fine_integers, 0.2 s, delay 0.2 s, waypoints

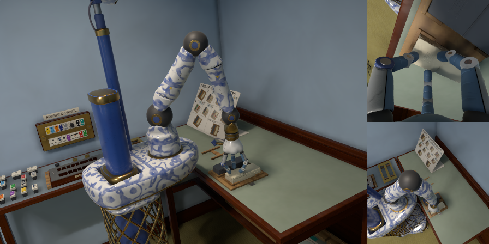R 284 -195 66, 0 0 -100, 99 -11 0, 38, tips 0 -27 146, 24 14 146, -24 13 146. Base. Camera -517 -1144 760, 49 81 -34, 82 -55 -13
28371,-19524,6641,-23432,-20904,55,3849,0,-2701,14611,2364,1362,14612,-2390,1349,14609,0,0,0

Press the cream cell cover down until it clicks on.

28397,-19520,5935,-23345,-21017,51,3450,0,-2601,14611,2406,1318,14706,-2290,1349,14609,72,-7,0
